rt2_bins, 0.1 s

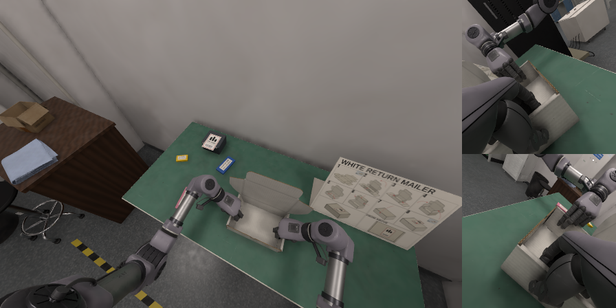R 411 -126 893, 1 0 -100, -16 99 0, 4, tips 16 37 123, 21 57 124, 5 55 123, -12 43 55, -28 40 51. L 396 106 897, -1 -14 -99, 5 99 -14, 14, tips 14 -34 123, 22 -64 125, 5 -63 125, -12 -43 57, -28 -40 51. Base. Camera 226 32 1649, 52 25 -81, 44 -90 0

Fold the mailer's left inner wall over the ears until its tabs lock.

0 128 128 128 128 128 128 255 128 128 128 128 128 128 128 128 128 128 128 128 128 128 128 129 129 129 116 128 128 255 128 128 128 128 128 128 128 128 128 128 128 128 128 128 128 128 128 128
